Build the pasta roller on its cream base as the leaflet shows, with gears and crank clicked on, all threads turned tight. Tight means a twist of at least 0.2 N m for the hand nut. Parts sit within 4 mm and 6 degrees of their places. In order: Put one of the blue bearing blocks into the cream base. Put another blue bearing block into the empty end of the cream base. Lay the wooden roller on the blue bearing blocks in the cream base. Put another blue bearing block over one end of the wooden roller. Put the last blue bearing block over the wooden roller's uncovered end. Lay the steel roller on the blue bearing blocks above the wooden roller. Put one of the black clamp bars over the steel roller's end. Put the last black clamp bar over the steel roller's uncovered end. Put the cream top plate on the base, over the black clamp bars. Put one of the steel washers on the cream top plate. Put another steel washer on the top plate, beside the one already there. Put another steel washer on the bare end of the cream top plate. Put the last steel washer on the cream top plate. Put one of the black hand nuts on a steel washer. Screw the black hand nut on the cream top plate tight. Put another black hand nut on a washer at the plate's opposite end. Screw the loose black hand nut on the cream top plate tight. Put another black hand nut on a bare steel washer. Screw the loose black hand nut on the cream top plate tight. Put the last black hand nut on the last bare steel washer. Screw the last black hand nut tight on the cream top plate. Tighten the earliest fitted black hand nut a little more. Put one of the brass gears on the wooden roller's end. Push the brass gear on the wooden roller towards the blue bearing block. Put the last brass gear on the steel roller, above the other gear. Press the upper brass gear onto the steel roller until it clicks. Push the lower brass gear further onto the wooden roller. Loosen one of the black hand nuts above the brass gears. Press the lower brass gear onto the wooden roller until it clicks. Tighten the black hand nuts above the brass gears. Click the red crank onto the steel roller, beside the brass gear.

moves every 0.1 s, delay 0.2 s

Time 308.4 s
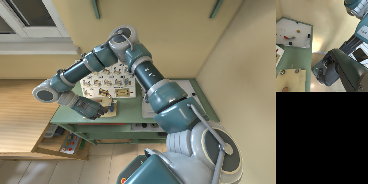C551 R449612306511597523592499460009t518530607i518564608m506544574r490540566l478539560e490538328 E461550

hold
hold
hold
hold
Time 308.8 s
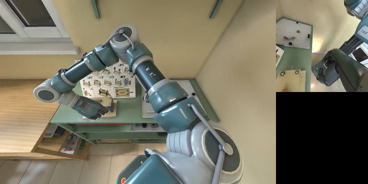C551 R449611306510597523592500460009t518530607i518564608m506544574r490540566l478539560e490538328 E461550

hold
R500500497
R499501494499500501500
R497503491498500502500e499510502
R496504488497500502500e500513503
